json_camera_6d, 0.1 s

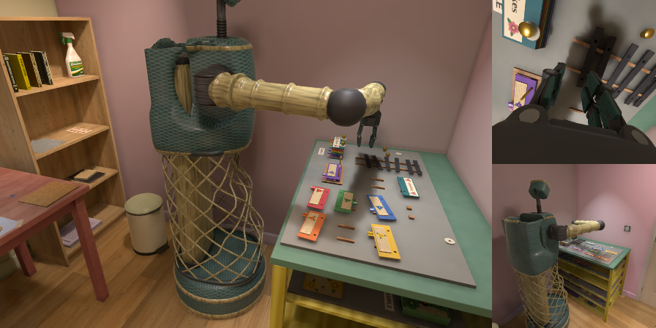R 548 -101 1394, -1 90 43, 97 12 -22, 40. Base. Camera 632, 0 -90 -43
{"arm": {"position": [0.548, -0.101, 1.394], "rotation": [0.252, -0.416, 0.874, 0.968, 0.122, -0.221], "gripper": 0.040}, "base": [0.000, 0.000, 0.000]}

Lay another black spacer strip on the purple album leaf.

{"arm": {"position": [0.575, -0.087, 1.417], "rotation": [0.251, -0.421, 0.872, 0.968, 0.111, -0.225], "gripper": 0.040}, "base": [0.000, 0.000, 0.000]}
